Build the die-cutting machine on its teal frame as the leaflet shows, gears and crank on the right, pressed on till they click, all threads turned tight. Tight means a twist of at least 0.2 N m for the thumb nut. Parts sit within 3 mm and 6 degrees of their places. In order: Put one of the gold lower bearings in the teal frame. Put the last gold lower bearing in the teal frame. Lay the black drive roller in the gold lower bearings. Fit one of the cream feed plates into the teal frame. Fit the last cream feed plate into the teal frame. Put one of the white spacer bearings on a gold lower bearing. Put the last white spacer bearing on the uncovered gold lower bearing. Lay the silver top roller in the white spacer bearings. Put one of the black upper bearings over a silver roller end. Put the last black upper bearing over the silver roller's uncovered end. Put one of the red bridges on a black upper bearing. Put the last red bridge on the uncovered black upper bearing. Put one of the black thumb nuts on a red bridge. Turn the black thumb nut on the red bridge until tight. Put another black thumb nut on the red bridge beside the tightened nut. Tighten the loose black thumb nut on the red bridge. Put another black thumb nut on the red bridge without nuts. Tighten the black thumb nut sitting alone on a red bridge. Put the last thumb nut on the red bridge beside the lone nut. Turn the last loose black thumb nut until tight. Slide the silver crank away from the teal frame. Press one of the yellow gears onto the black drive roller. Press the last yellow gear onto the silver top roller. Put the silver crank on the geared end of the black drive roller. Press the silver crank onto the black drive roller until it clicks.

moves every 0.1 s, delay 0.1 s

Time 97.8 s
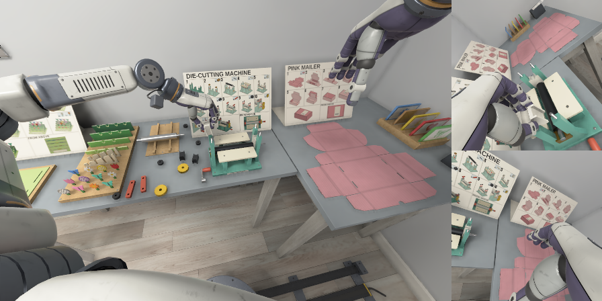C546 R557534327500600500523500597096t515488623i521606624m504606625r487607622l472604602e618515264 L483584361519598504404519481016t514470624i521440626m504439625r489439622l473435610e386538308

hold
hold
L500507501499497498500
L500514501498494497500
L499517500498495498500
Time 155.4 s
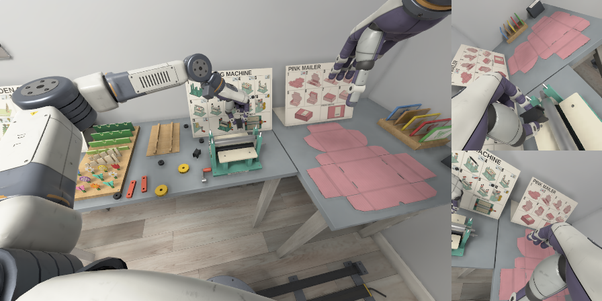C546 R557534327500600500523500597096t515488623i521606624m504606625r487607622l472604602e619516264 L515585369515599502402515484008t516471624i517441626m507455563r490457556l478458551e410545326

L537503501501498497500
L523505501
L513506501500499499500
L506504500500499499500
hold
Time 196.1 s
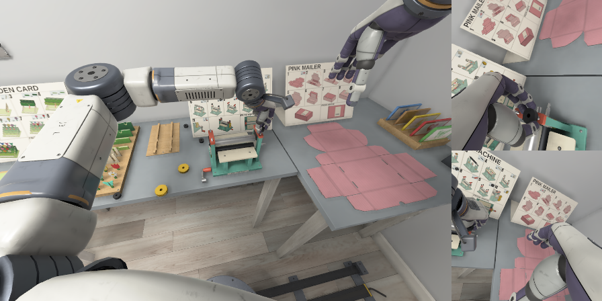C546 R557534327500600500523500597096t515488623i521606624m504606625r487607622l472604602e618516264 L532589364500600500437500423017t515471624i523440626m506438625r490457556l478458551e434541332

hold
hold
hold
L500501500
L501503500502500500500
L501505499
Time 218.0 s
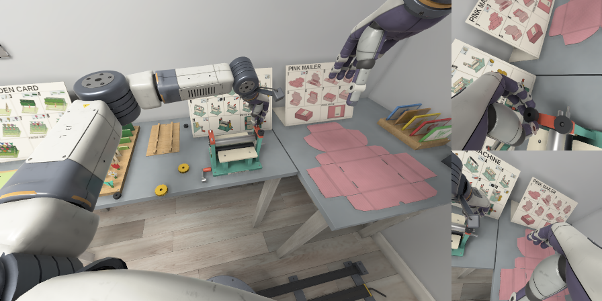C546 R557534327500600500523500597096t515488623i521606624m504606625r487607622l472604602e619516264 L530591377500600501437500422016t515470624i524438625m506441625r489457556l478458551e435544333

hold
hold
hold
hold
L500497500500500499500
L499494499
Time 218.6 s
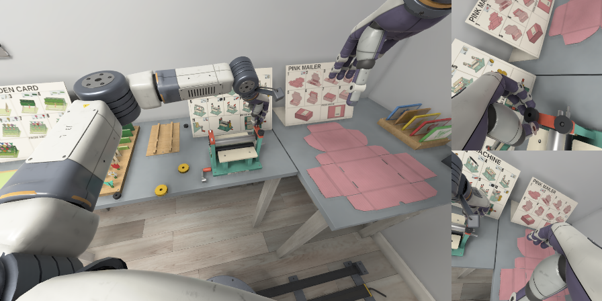C546 R557534327500600500523500597096t515488623i521606624m504606625r487607622l472604602e619516264 L530591377500600501437500422016t515471624i524438625m506441625r489457556l478458551e435544333

L499494499
hold
hold
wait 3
L500502501
L501504501500500501500
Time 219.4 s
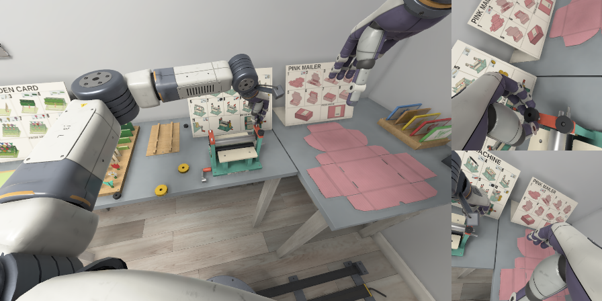C546 R557534327500600500523500597096t515488623i521606624m504606625r487607622l472604602e618516264 L529589377501600501437501422016t515471624i524438625m506441625r489457556l478458551e434544333

L501505501
L501505500
L500506500
L500506499
L500500500
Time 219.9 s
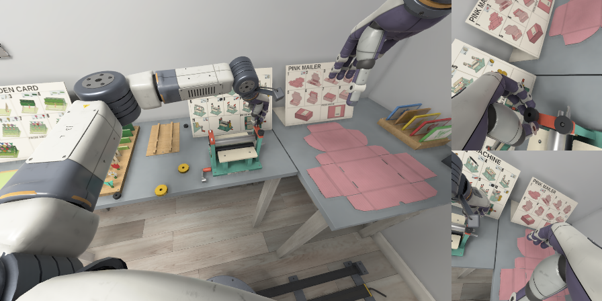C546 R557534327500600500523500597096t515488623i521606624m504606625r487607622l472604602e618516264 L530591377500600501437500422016t515471624i524438625m506441625r489457556l478458551e434545333

Lt500489497
hold
hold
hold
hold
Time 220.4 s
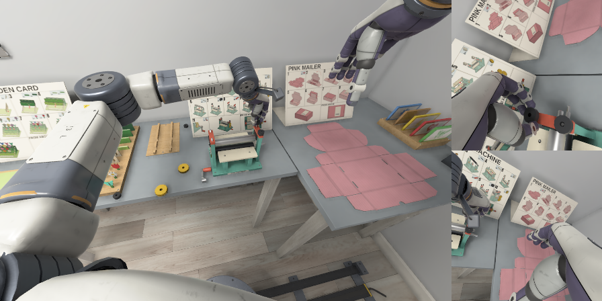C546 R557534327500600500523500597096t515488623i521606624m504606625r487607622l472604602e618516264 L529591377500600501437500422016t514471624i524438625m506440625r489457556l478458551e435545333

L500497499
L500494499
L500494500501499500500
hold
L500500500500500500500
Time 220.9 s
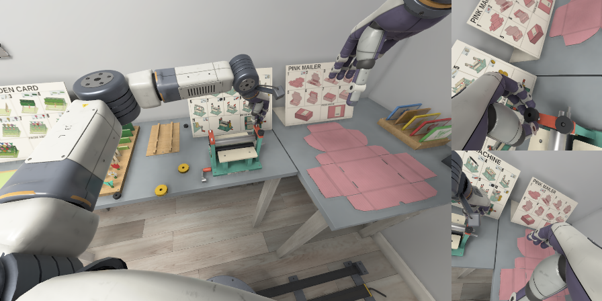C546 R557534327500600500523500597096t515488623i521606624m504606625r487607622l472604602e618516264 L529589377500600501437501422016t514471624i524438625m506440625r489457556l478458551e434544333

hold
hold
hold
L500501500501500500500
L500503499
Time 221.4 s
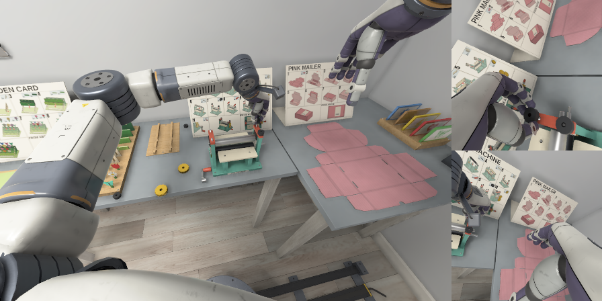C546 R557534327500600500523500597096t515488623i521606624m504606625r487607622l472604602e618516264 L529589377500600501437501422016t514471624i524438625m506440625r489457556l478458551e434544333

L500504499502500500500
L500504500
L500505500
L499506500
L500507500
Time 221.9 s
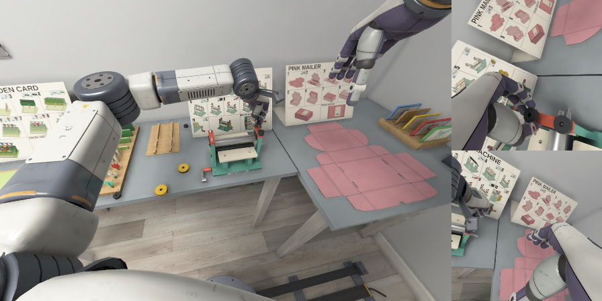C546 R557534327500600500523500597096t515488623i521606624m504606625r487607622l472604602e619516264 L530591377500600503437502422016t514471624i524438625m506440625r489457556l478458551e434545333

L500506500
L500505500
hold
L500500500
hold
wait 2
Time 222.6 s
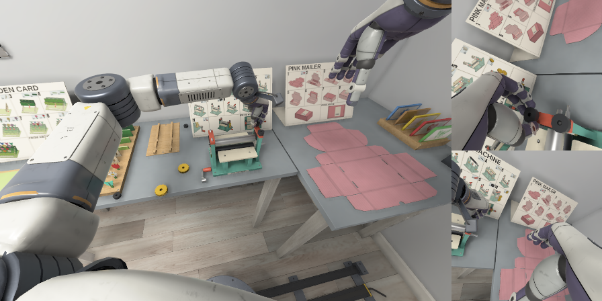C546 R557534327500600500523500597096t515488623i521606624m504606625r487607622l472604602e618516264 L529593377500600503437502422016t514470624i524438625m506440625r489457556l478458551e434546333

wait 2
Lt501490497i499505499
Lt500496499i500502499m500502499
Lt500501500i500499500m500499500
Lt500503500i500497500m500497500
Lt500504500i500496500m500496500
hold
Lt500501500i500499500
Lm500497500r500501504l501502503
Lt501499500i500499500l500501503
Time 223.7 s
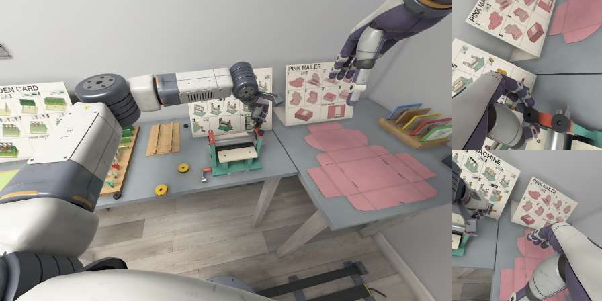C546 R557534327500600500523500597096t515488623i521606624m504606625r487607622l472604602e618516264 L529593377500600503437502422025t514475624i524434625m506436625r489457556l478458551e434546333

L492500506498500500500m501497500r500502507l500501504
L481500513497500500500r500500504
L482499501497500500500r500500503l501502504
L496499475r500500502
L518499469r500500502l501501503
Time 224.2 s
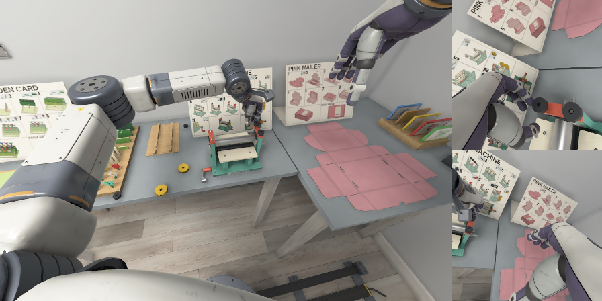C546 R557534327500600500523500597096t515488623i521606624m504606625r487607622l472604602e619516264 L524593377500600500437500422027t515474624i524431625m507432625r490459563l478461557e430547332

L539500479r500500502e530496504
L537501503i500516499e534499504
L518500524m501507498r500501501e525503503
L485500531i500501500m500502500e496503500
L462501518
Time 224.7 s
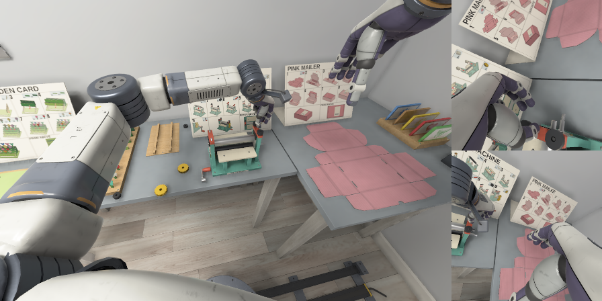C546 R557534327500600500523500597096t515488623i521606624m504606625r487607622l472604602e618516265 L534592379499600499437499422028t519477625i524434625m506432625r490460566l479461559e439546334

L463502494t491496499i500498500
L482501473t489494499
L517501467
L540500479e530496504
L539501501i501516498e534499504
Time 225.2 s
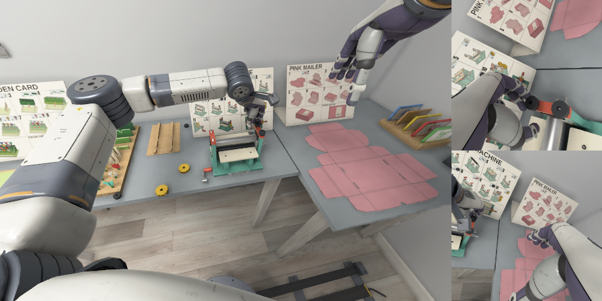C546 R557534327500600500523500597096t515488623i521606624m504606625r487607622l472604602e619515263 L528593373500600501438500421033t514474624i523422626m505430626r490460566l479461559e431546331

L518500523i500508499m501506498e522502502
L484500531t501500500i500501500m500502499e496503500
L461501518e471502497
L463501495i500498500e463501495
L483501473e475499496
